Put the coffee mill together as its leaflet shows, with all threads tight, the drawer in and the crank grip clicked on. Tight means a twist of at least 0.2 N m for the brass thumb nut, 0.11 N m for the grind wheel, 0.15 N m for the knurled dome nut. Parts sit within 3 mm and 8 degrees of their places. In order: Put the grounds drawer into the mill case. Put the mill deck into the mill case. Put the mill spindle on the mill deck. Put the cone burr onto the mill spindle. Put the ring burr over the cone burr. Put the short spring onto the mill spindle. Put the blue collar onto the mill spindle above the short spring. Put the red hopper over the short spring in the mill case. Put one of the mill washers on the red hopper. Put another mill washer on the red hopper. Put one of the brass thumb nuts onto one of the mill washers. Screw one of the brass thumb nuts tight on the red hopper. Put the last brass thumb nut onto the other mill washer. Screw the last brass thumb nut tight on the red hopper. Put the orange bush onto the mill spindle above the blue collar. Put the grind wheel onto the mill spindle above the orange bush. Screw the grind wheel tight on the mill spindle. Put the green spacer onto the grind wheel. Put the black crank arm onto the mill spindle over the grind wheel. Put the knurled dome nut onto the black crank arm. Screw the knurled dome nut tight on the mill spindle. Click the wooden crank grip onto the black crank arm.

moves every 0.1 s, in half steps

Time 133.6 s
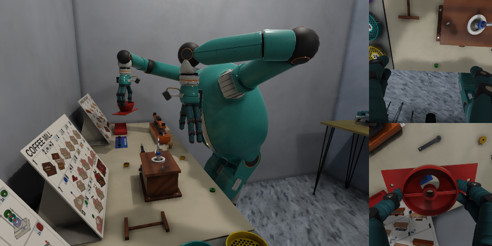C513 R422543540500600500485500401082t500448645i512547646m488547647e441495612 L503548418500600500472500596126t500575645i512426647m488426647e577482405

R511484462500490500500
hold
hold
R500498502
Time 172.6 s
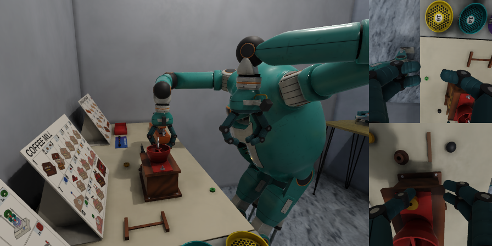C513 R479579470500600500596500528042t500469645i512528646m488529647e480514545 L539547387500600500404500472028t500523629i512478630m488478630e607486354

R530500487t500509498
R525500481t500505499
R515500481t500500501
R507500481t500496501e501494480
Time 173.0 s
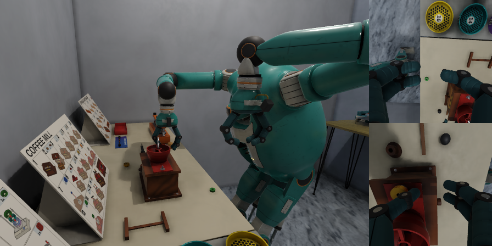C513 R483579467500600500596500529037t500474645i512528646m488529647e480514542 L539547386500600500404500472028t500523629i512478630m488478630e607486354

R500500482t500496501
R499500487t500496501
hold
Rt500496501
Rt500496501
R496500499t500495501
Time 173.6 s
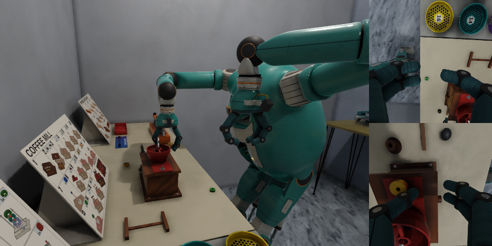C513 R483579465500600500596500529039t500472645i512528646m488529647e480514539 L539547387500600500404500472028t500523629i512478630m488478630e607486354

R490500491t500495500
R483500486
R479500487t500493501
R476500490
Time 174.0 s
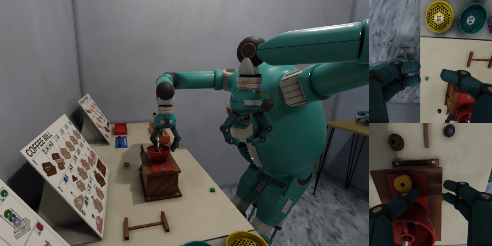C513 R481579462501600500595499530037t500474644i512528646m488529647e480514537 L539547387500600500404500472028t500523629i512478630m488478630e607486354

R474502498t500491502
R476502506t500492501
R478502513t500494501
R483502519t500497500
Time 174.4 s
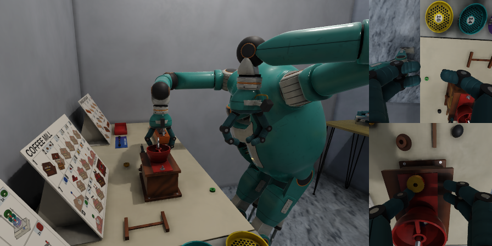C513 R477579462500600500595500530047t500465646i512528646m488529647e480514537 L539547386500600500404500472028t500523629i512478630m488478630e607486354

R488502522
R495500521t500503499
R499500522t500505499
R503500521t500506499
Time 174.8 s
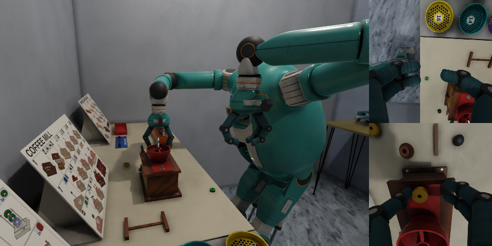C513 R475579466500600500596500529049t500463646i512528646m488529647e480514541 L539547387500600500404500472028t500523629i512478630m488478630e607486354

R510502519t500507499
R515500514t500508499
R521500507t500509499
R524500502t500510499
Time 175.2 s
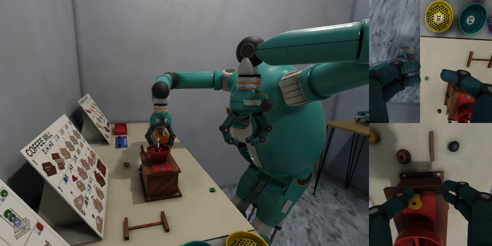C513 R477579470500600500596500529046t500465646i512528646m488529647e480514544 L539547387500600500404500472028t500523629i512478630m488478630e607486354

R528500494t500510499
R528500488t500508499
R525500481
R515500479t500501500
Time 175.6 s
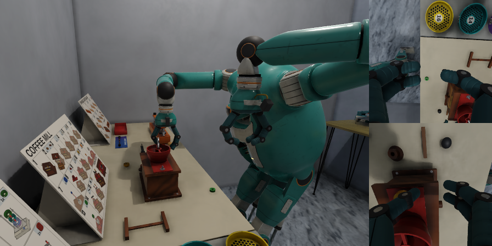C513 R482579469500600500596500529037t500474645i512528646m488529647e480514543 L539547387500600500404500472028t500523629i512478630m488478630e607486354

R507500481t500496501
R501500480t500495501
R493500480
R486500480t500495501
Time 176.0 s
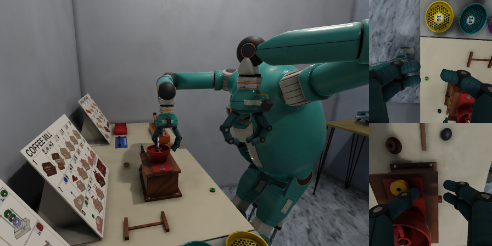C513 R483579465501600500596500529038t500473645i512528646m488529647e480515539 L539547387500600500404500472028t500523629i512478630m488478630e607486354

R479500485
R476500490t500493501e500492490
R474502498t500492501
R476502505t500492501
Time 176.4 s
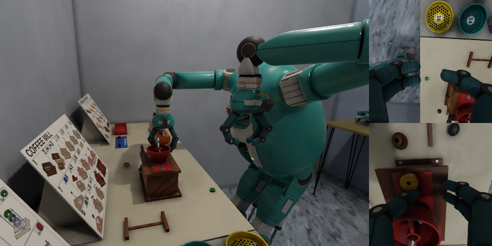C513 R479579461501600500595500530039t500472645i512528646m488529647e480514536 L539547386500600500404500472028t500523629i512478630m488478630e607486354

R478502513t500493501
R481500520
R486502523t500499500
R492502523t500502499
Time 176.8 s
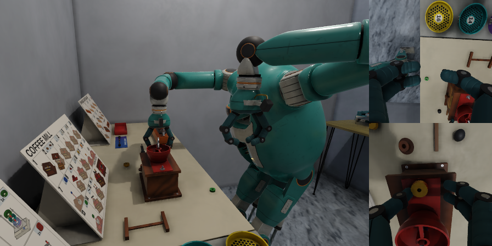C513 R475579463500600500595500530048t500464646i512528646m488529647e480514538 L539547387500600500404500472028t500523629i512478630m488478630e607486354

R499500522t500504499
R503500521t500506499
R510500519t500507499
R511500515t500508499
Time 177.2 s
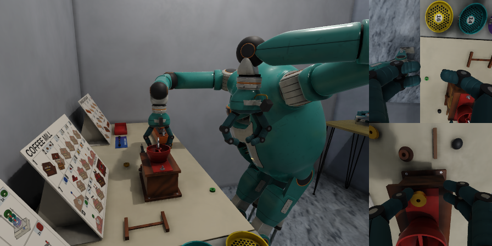C513 R475579468500600500596500529048t500464646i512528646m488529647e480514543 L539547387500600500404500472028t500523629i512478630m488478630e607486354

R499500512t500509499
R486500507t500509499
R477500486t500507499
R475500467t500501500
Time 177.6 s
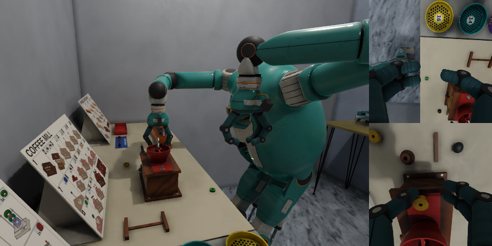C513 R473579469501600500596500529039t500473645i512528646m488529647e480514543 L539547387500600500404500472028t500523629i512478630m488478630e607486354

R486498466t500498501
R497494477t500497501
R501496488
hold
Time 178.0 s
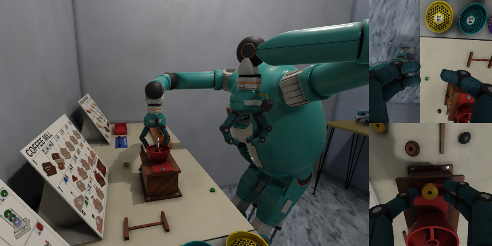C513 R471579463501600500596500529041t500471646i512528646m488529647e480514537 L539547387500600500404500472028t500523629i512478630m488478630e607486354

Rt500499500
hold
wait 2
R515502487
R530502477
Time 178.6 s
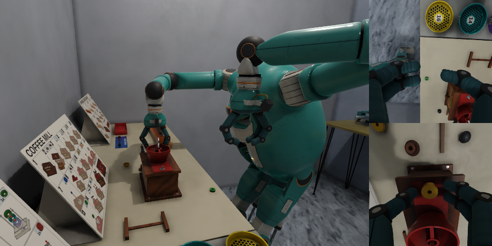C513 R471579463500600500596500529041t500470646i512528646m488529647e480514537 L539547387500600500404500472028t500523629i512478630m488478630e607486354

R530502489
R518500509
R504502519
R493502521
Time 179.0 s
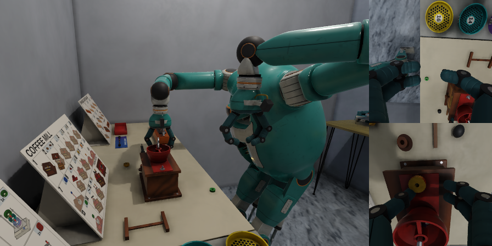C513 R476579462500600499595500530045t500467646i512528646m488529647e480515537 L539547386500600500404500472028t500523629i512478630m488478630e607486354

R490502524t500504499
R494500525t500506499
R500500525e499492520
R506500524t500509498
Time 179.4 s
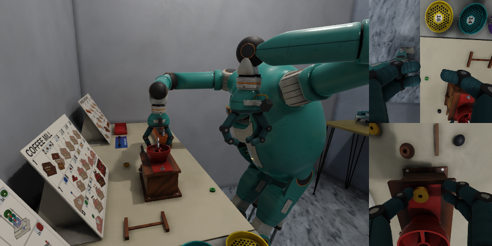C513 R474579466500600500596500529047t500465646i512528646m488529647e480514541 L539547387500600500404500472028t500523629i512478630m488478630e607486354

R512500519t500510498
R518500513t500510498
R523500506t500510498
R527500500
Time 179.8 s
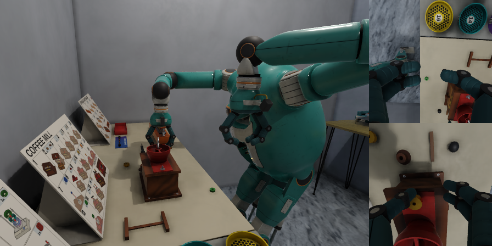C513 R477579470500600500596500528042t500469645i512528646m488529647e480514544 L539547387500600500404500472028t500523629i512478630m488478630e607486354

R529498493t500508499
R526498488t500502500
R520500484t500499501
R512500484t500495501
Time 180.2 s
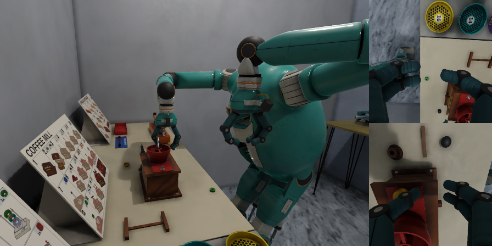C513 R482579468500600500596500529036t500475645i512528646m488529647e480514543 L539547387500600500404500472028t500523629i512478630m488478630e607486354

R505500481t500495501
R499500477
R491500479t500496501
R484500482
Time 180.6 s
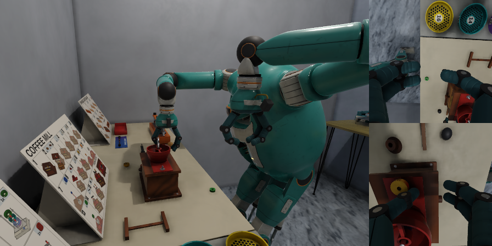C513 R483579464501600500596499529038t500473645i512528646m488529647e480514538 L539547387500600500404500472028t500523629i512478630m488478630e607486354

R479500487t500495501
R475500492t500493501
R475502500t500492501
R476502506t500491501
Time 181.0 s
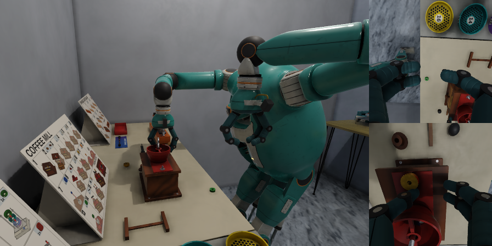C513 R479579461501600500595500530039t500472645i512528646m488529647e480514536 L539547386500600500404500472028t500523629i512478630m488478630e607486354

R478502515
R481502520t500495500
R486502523t500499500
R492502525t500502500
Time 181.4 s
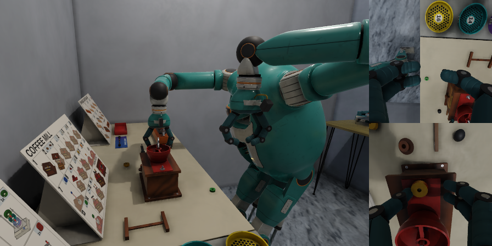C513 R475579464500600500596500529048t500463646i512528646m488529647e480514539 L539547387500600500404500472028t500523629i512478630m488478630e607486354

R501500523t500504500
R505500522t500506499
R508500516t500507499
R515500514t500508499
